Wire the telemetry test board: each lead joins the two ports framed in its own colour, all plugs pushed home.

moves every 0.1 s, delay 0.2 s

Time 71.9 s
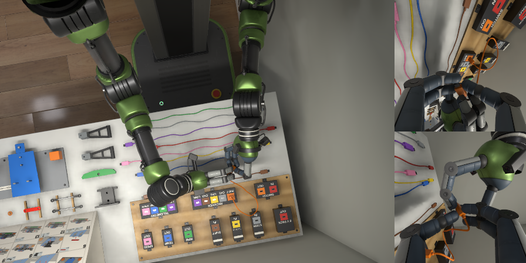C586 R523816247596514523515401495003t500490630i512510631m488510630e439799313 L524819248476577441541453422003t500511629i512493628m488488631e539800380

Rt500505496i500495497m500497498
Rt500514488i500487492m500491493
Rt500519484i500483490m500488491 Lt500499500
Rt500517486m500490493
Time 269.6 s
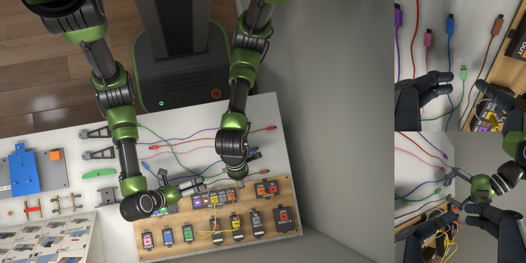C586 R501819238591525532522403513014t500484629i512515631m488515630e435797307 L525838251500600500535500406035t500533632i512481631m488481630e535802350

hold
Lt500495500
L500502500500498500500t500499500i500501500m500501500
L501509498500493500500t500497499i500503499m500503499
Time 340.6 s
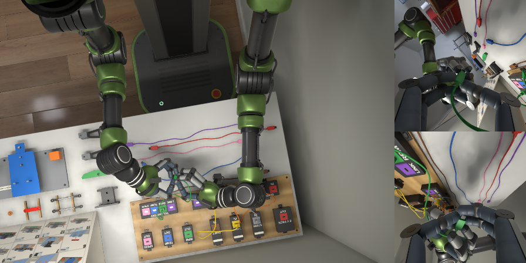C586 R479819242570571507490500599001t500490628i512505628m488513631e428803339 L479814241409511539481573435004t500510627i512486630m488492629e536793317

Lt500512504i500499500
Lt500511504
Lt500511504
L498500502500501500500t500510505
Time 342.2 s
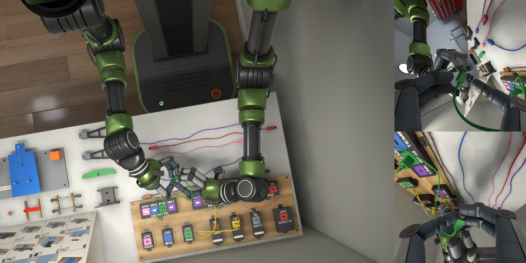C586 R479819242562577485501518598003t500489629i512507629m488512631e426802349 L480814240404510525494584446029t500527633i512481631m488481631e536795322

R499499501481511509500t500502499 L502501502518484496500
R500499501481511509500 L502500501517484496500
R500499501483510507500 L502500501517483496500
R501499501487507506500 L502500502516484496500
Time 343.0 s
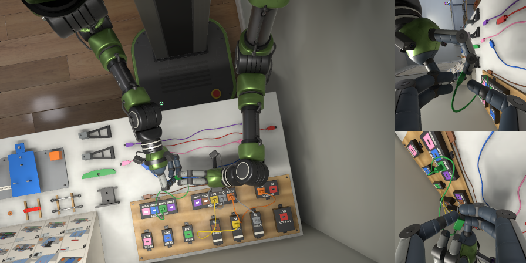C586 R478819241541572444515555582003t500489629i512507629m488512631e415799360 L481814240401515492516598486022t500520629i512481631m488481631e536799333

hold
hold
hold
Lt500496500i500504500m500504500
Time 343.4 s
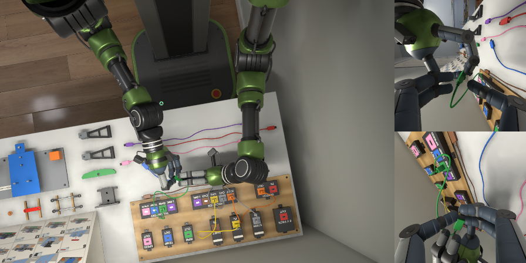C586 R478819241540572443515556581003t500489629i512507629m488512631e415799360 L482814240402517487518598493022t500520629i512481631m488481631e536799334

Lt500497499i500502499m500503499
Lt500488494i500509496m500509496
Lt500497499i500502499m500502499
Lt500491495i500508497m500507497
Lt500504503i500498502m500498502
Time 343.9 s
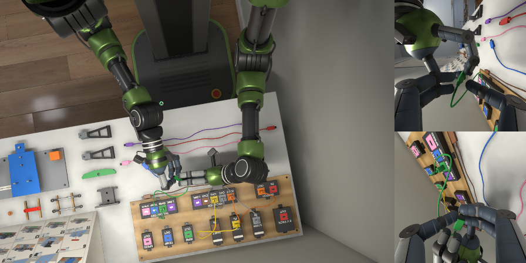C586 R478819241540572443515556581003t500489629i512507629m488512631e415799360 L481814240402517487518598493014t500516628i512484630m488485630e536799334

Li500498502
Lt500505504
hold
hold
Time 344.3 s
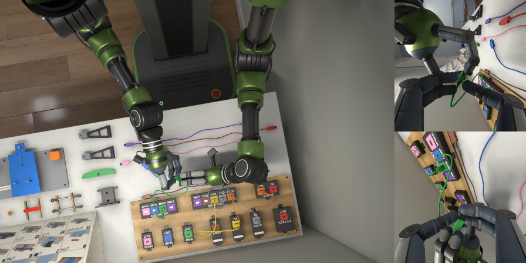C586 R478819241540572443515556581003t500489629i512507629m488512631e415799360 L481814240402517487518598493009t500513628i512487629m488487630e536799334

L499501501503498503500
L497502502506496506500t500496500i500504500m500504500
L498502502506496506500t500495500i500505500m500505500
Lt500495500
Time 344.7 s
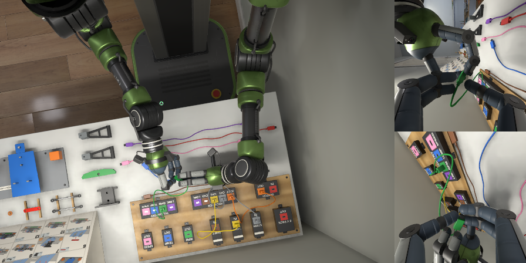C586 R478819241540572443515556581003t500489629i512507629m488512631e415799360 L481814240402516486517598495013t500515629i512485630m488485630e536799334

Lt500495500i500505500m500505500
Lt500495500i500505500m500505500
Lt500500499i500499500m500505500
Lt500499499i500501499m500500499
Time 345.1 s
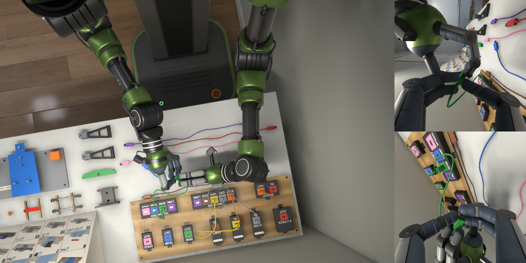C586 R478819241540572443515556581003t500489629i512507629m488512631e415799360 L481815240402512484512599499003t500510630i512490631m488490630e536800335

Lt500489492i500509495m500506496
Lt500480484i500516490m500513491
hold
Rt500504499 Lt500483487i500517489
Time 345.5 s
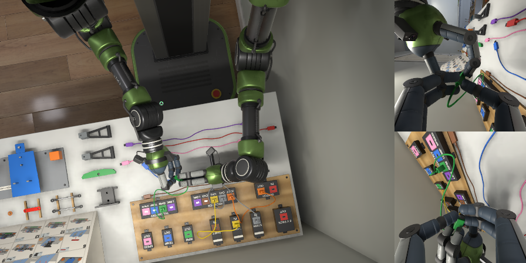C586 R478819241540572443515556581003t500489629i512507629m488512631e415799360 L481815240402512484512599499000t500508628i512491631m488494629e536800335

R500500501t500504498 L499499501t500485490i500519487
Rt500505497i500499499 Lt500485489i500518488
Li500519488
Rt500504498 Lt500484487i500520487m500508495
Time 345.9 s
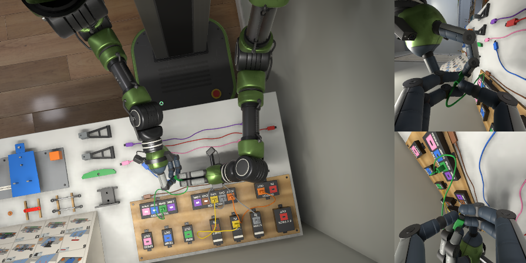C586 R478819241540572443515556581003t500489629i512507629m488512630e415799361 L481815240402512484513599499000t500505626i512489632m488500626e536800335

hold
Rt500505498m500493497
Lt500482485i500522485m500509494
Lt500480483i500524484m500510493
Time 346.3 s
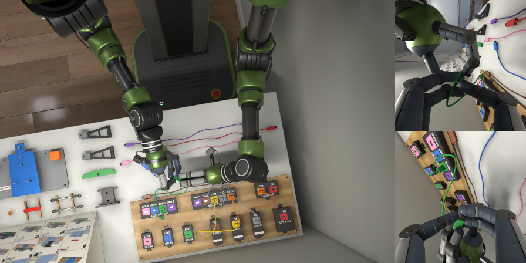C586 R478819241540572443515556581003t500489629i512506628m488512630e415799361 L481815240402512484513599499000t500505626i512489632m488500626e536800335

Lt500479482i500524483m500511493
hold
Li500525482
hold
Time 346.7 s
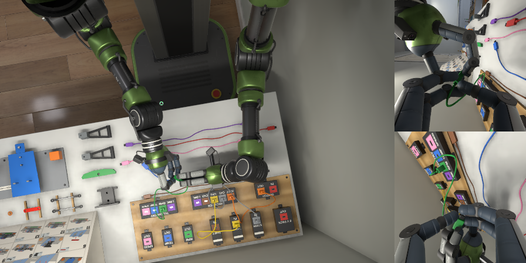C586 R478819241540572443515556581003t500489629i512506628m488512630e415799361 L481815240402512484513599499000t500504626i512488633m488502625e536800335

Rt500504498m500494498
Ri500500501
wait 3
Ri500501500m500495498
Rt500503498
hold
hold
Rt500505497i500499499
Rt500506497m500494498
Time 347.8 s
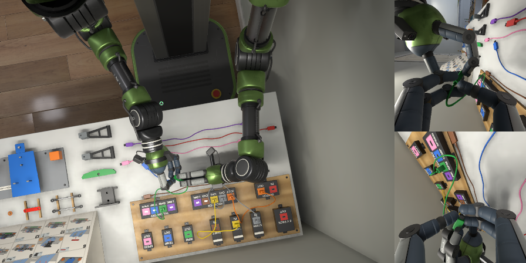C586 R478819241540572443515556581004t500489629i512507629m488511630e415799361 L481815240402512484513599499000t500504625i512488633m488502625e536800335

Rt500507496i500498499
Rm500493497
hold
hold
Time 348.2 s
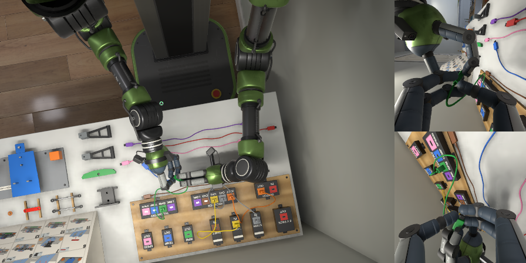C586 R478819241540572443515556581003t500489629i512507628m488511630e415799361 L481815240402512484513599499000t500504625i512488633m488502625e536800335

Rt500506497m500493498
hold
Rm500494498
Rt500505497i500501500
hold
R500499501
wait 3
Rt500504498m500495498
R501500501t500502499m500498499
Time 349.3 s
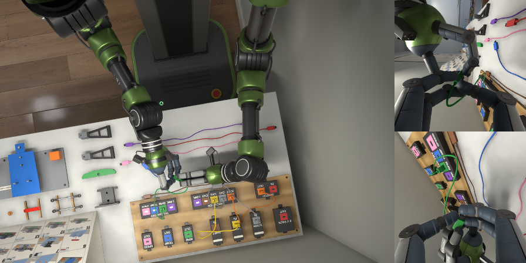C586 R478819241540572443515556581003t500489629i512506628m488512630e415799361 L481815240402512484512599499000t500503625i512488633m488502625e536800335

R501501501t500499500m500501500
Rt500498500i500502500m500502500
Rt500497500i500504500m500503500
Rt500496500i500505500m500504500 Lt500481484
Rt500493500i500509501m500505500 Lt500484487i500523484m500507495
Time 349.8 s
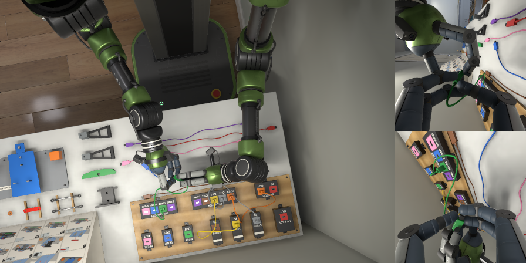C586 R478819241540572443515556581005t500487629i512506628m488513630e415799361 L481815240402512484512599499000t500503625i512488633m488502625e536800335

Rt500493500i500508502 Lt500487491i500521487m500505498
Rt500496500i500507502 Lt500489494i500518489m500502499
Rt500499500 Lt500492495i500516490m500501500
Lt500491495
